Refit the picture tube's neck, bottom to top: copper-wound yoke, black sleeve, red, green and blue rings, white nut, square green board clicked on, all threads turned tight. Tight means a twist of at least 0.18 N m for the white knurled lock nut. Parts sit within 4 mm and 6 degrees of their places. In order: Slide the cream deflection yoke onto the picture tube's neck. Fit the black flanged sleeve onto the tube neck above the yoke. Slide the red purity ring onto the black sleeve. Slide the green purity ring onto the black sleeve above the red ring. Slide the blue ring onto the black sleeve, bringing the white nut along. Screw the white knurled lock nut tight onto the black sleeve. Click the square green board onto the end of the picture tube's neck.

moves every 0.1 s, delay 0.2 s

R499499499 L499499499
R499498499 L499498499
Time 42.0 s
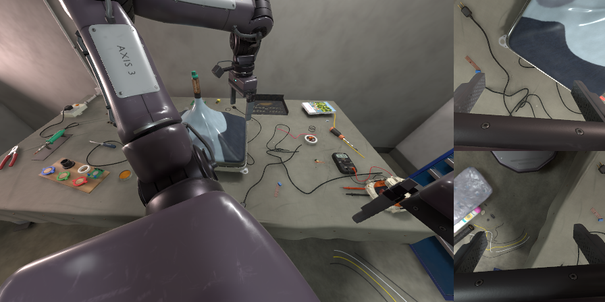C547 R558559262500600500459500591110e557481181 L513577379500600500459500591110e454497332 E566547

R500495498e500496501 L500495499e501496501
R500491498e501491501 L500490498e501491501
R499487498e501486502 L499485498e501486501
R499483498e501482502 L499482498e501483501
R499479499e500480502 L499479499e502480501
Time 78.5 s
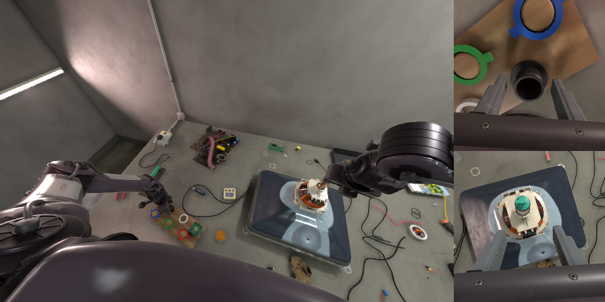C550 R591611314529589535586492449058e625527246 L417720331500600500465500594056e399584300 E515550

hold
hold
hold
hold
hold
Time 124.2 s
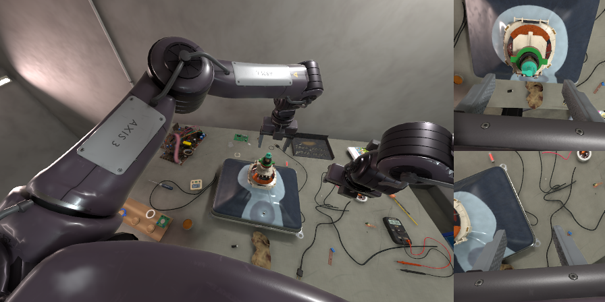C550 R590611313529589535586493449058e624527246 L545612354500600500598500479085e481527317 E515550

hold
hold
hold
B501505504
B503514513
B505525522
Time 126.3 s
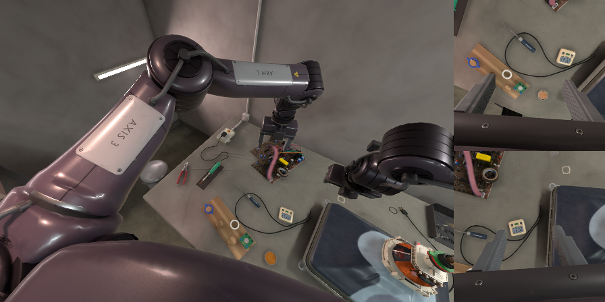C551 R591611313529589535585492449058e625527244 L546612353500600499598500479085e482526316 E515550

B502512510
hold
hold
hold
hold
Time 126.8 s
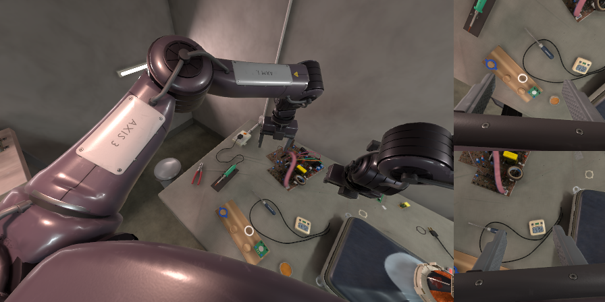C551 R591611313529589535585492449058e626527244 L546612353500600499598500479085e483527316 E515550

hold
hold
hold
hold
hold
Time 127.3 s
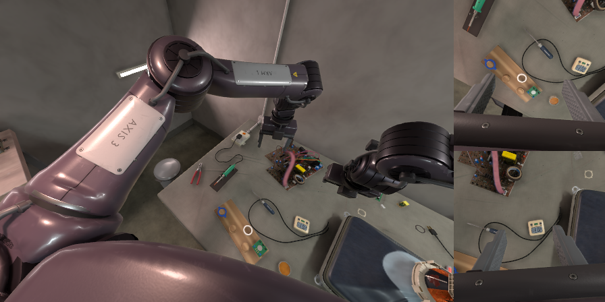C550 R590611314529589535586493449058e623527246 L545612354500600499598500479085e480527317 E515550

hold
R493502498499498500508
R485506498497495499500
R476512497495492498500
R468518495494489498500
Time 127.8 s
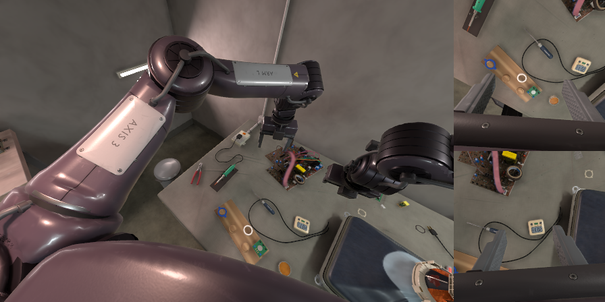C550 R589612313528589535586492450058e623527247 L545612354499600499598500479085e481527317 E515550

R463525493493486498500
R462529493492484498500
R464532494492484499500e478508537
R466534494492484499500
R468535493492483499500
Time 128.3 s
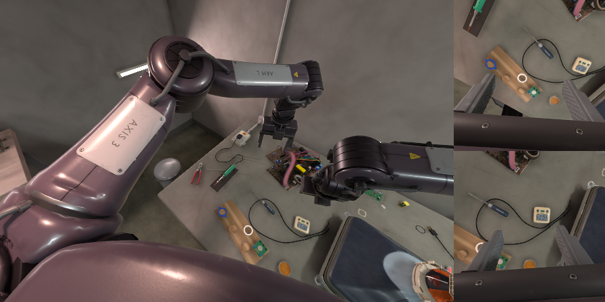C550 R573623311525592529595484472066e615527264 L545612354499600499598500479085e481527317 E515550

R469536494492483500500
R470537494493484500500
R472538495494484500500
R474540495494483500500e477523521
R475541495493483500500
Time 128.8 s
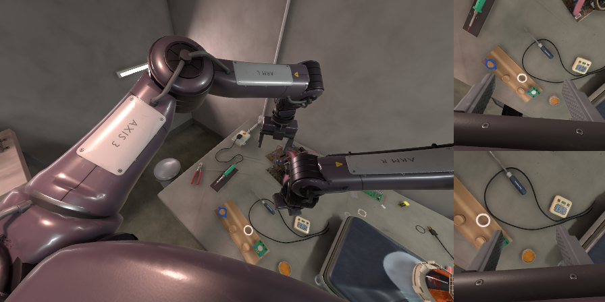C551 R556644308518596521598481506066e603537281 L545612354499600499598500479085e481527316 E515550

R476541495493484501500
R478541495494483502500e488533508
R480542495495483502500e490536504
R482543496495483501500e490540501
R483543496495483502500e491540497
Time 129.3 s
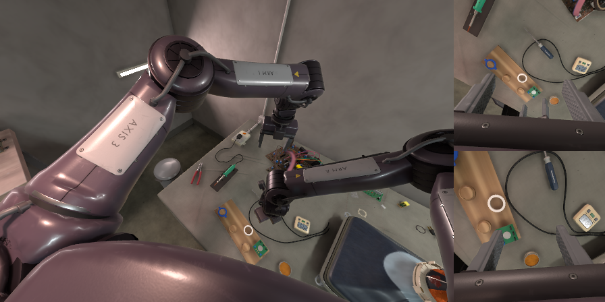C551 R544665306512598514592484536066e592552290 L545612354500600499598500479085e482527316 E515550

R484544496495483502500e492541494
R486544497495483502500e490540492
R488545496495483503500e488536492
R489541497496484503500e485530493
R491536497497485502500e486527492
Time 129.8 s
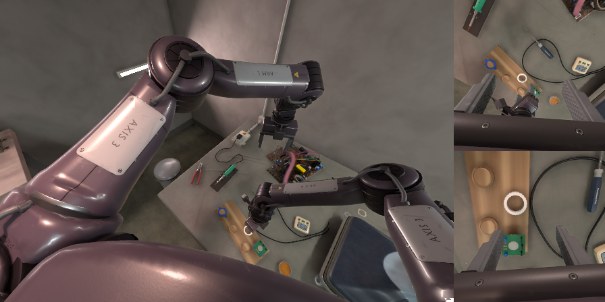C551 R534693304505600506573493568066e586575289 L545612354500600499598500479085e482527316 E515550

R493526498498489502500e488520493
R495516499499494502500
R497506499500497501500
R500501499
hold
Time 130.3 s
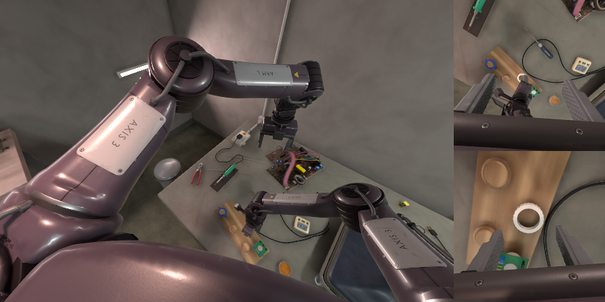C551 R530710303500600500556499583066e579588285 L545612354500600499598500479085e482527316 E515550

hold
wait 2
R499499500
R498499500
hold
hold
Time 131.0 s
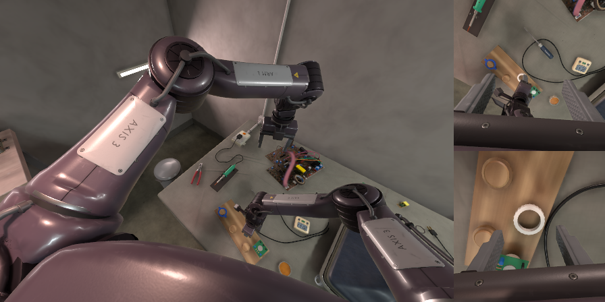C551 R529711303500600501554500584066e578588285 L545613354500600499598500479085e482527316 E515550

hold
R500504499
R500509499e497510495
R499515499e495516492
R500520499e491517492
R500519499500500500500
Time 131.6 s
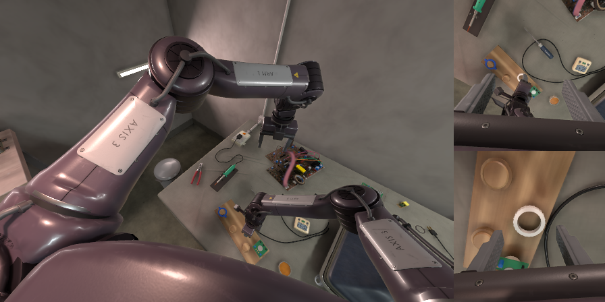C551 R529713303500600500554500584066e578590284 L545613354500600499598500479085e482527316 E515550

R500515499
R499512499
R499509500
R500504499
hold
